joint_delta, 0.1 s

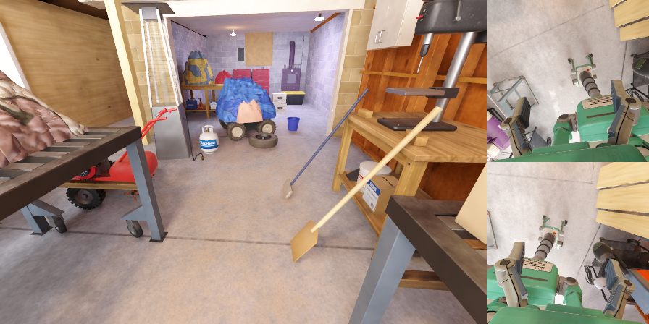R joints 163 7 34 57 -16 -111 26, 437 -187 1457, 0 0 -100, 0 -100 0, 116. L joints 161 4 33 52 -15 -114 25, 440 180 1470, 0 0 -100, 0 -100 0, 116. Torso joints 339. Base. Camera 3563 -300 1344, 89 18 -43, 19 -98 -2

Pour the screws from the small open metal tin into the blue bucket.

R498499500498500500499500 L498499500498500500499500 B502500500
